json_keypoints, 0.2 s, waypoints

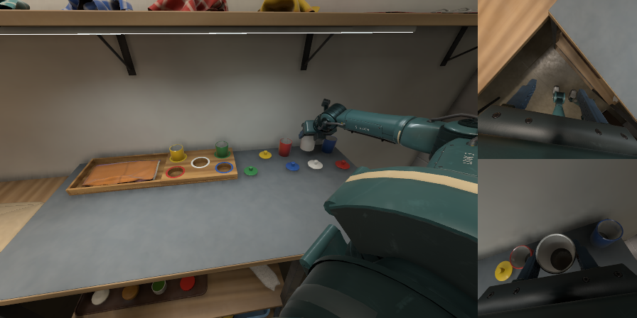R 414 -744 101, 53 -46 -72, -65 -76 2, 58. L 417 239 138, 14 0 -99, 0 -100 0, 80. Base. Head -42 36. Camera 95 -59 483, 60 -54 -59, -67 -74 0
{"right": {"points": [351.3, -688.3, 187.0, 439.5, -714.0, 100.6, 389.3, -773.3, 101.9]}, "left": {"points": [400.6, 239.1, 257.3, 417.7, 189.5, 138.4, 417.3, 289.0, 138.5]}, "base": [0.0, 0.0, 0.000], "head": [-0.732, 0.627]}

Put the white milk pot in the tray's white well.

{"right": {"points": [320.1, -624.8, 204.3, 407.4, -651.9, 118.4, 360.4, -707.8, 119.4]}, "left": {"points": [399.5, 239.2, 257.2, 417.4, 189.6, 138.6, 417.0, 289.1, 138.6]}, "base": [-0.2, -0.1, 0.000], "head": [-0.725, 0.627]}
